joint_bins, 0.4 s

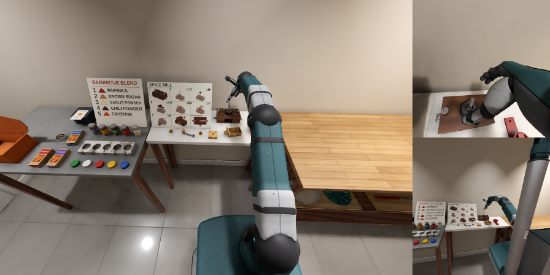R joints 2 58 45 39 40, 853 7 187, 14 38 -91, 84 -54 -10, 87, tips 15 -3 124, 21 98 126, 4 100 125. Torso joints 658. Base. Head 0 49. Camera 18 173 747, 66 0 -75, 0 -100 0

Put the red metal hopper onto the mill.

144 133 106 193 155 128 128 139 128 128 119 128 128 117 129 128 128 128 128 128 128
